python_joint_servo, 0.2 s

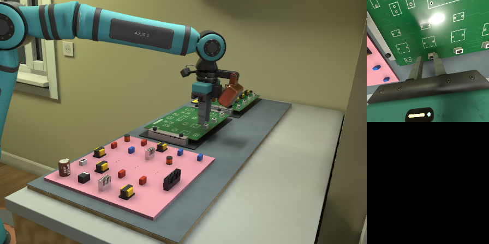R joints -24 13 85 0 82 32, 730 299 69, 0 0 -100, 14 99 0, 27. Camera 975 -674 409, -29 90 -33, 95 32 5
arm.servo_j([-0.421, 0.231, 1.480, -0.003, 1.429, 0.562])
arm.gripper.move(0.027)

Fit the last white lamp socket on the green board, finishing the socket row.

arm.servo_j([-0.377, 0.153, 1.578, -0.003, 1.409, 0.520])
